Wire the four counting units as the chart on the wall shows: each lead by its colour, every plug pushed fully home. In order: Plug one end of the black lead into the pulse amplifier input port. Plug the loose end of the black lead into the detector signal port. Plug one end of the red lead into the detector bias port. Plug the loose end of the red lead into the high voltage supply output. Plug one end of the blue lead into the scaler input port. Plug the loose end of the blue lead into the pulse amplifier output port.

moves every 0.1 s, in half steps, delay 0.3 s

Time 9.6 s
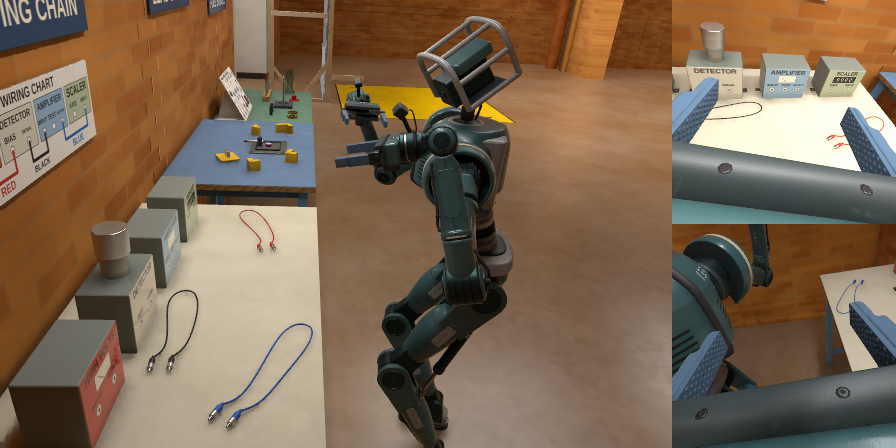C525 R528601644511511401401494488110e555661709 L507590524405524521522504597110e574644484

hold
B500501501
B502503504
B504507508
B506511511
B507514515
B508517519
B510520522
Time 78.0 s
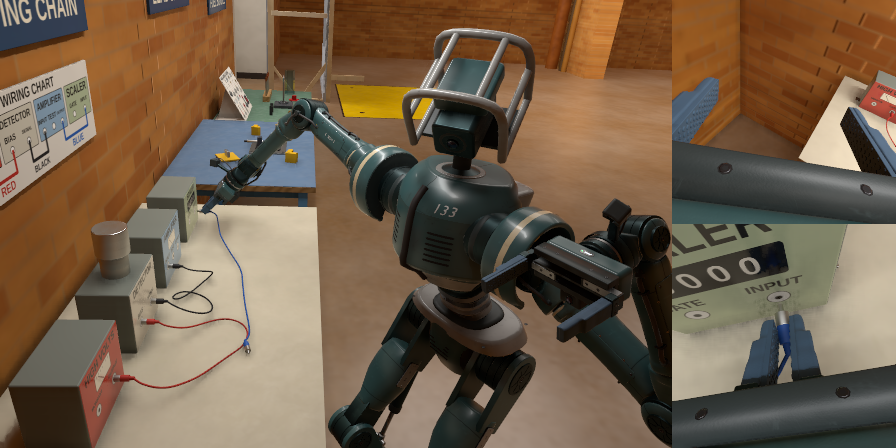C525 R400678636431573497495500600012e485589606 L560590381416524452451504587110e637644396

R479500498
R480500500
hold
R496500501
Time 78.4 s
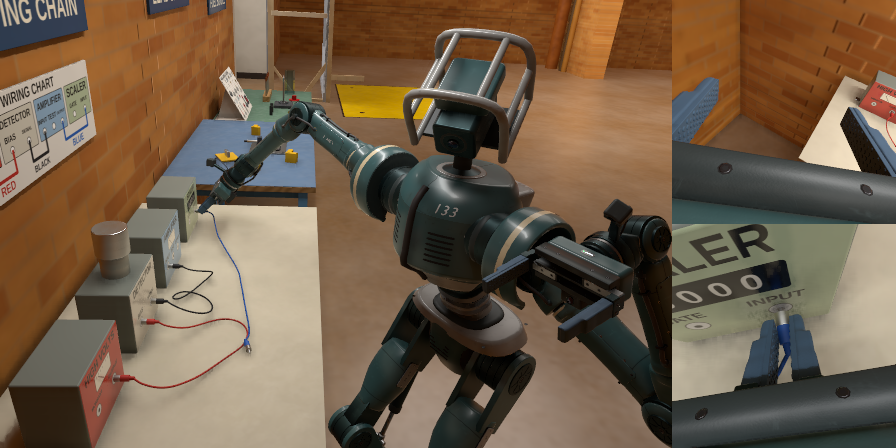C525 R398678636432573496495500600012e483590605 L560590381416524452451504587110e637644396

R501500501
R503500500
hold
hold
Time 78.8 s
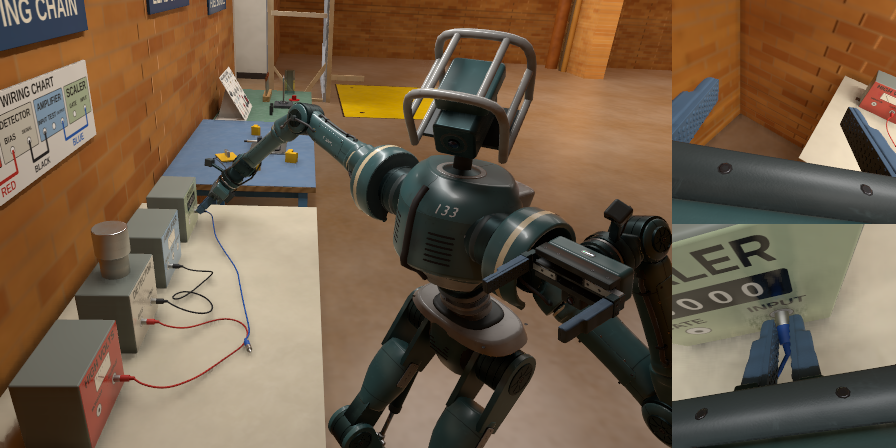C525 R397678636431573496495500600012e483590605 L560590381416524452451504587110e637644397

hold
hold
hold
hold
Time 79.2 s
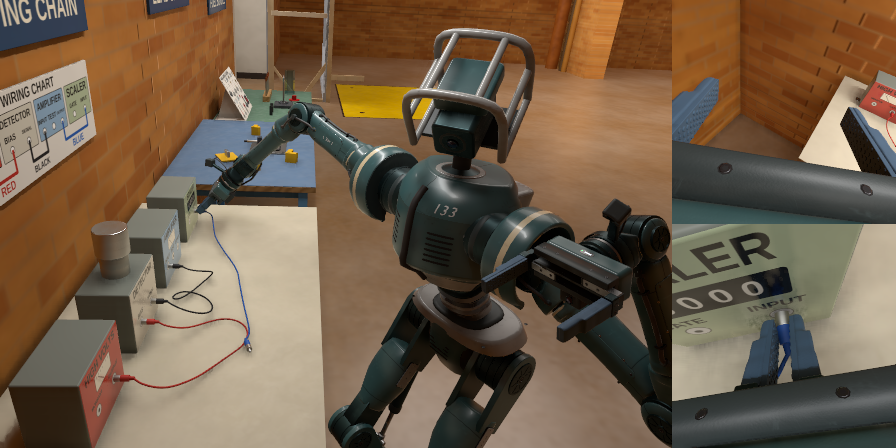C525 R397678636431572497495500600012e483590606 L560590381416524452451504587110e637644397

hold
hold
hold
hold
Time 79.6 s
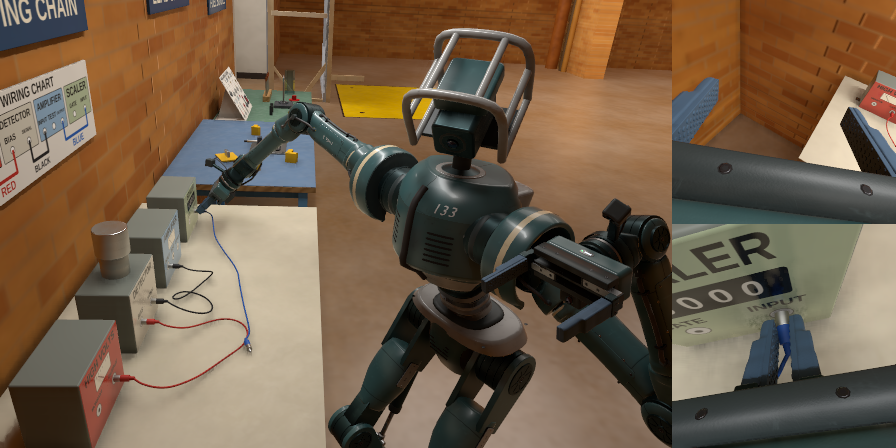C525 R397678636431572497495500600012e484590606 L560590381416524452451504587110e637644396

hold
hold
hold
hold
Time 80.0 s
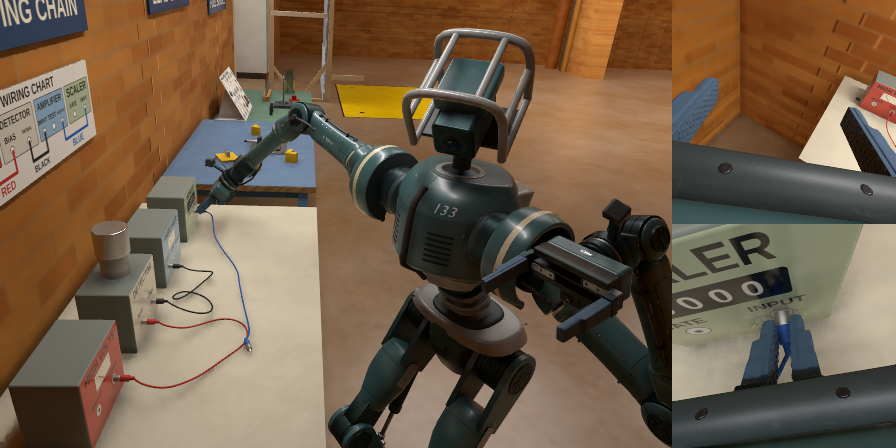C525 R397678636431572497495500600012e484590606 L560590381416524452451504587110e637644396

hold
hold
hold
hold
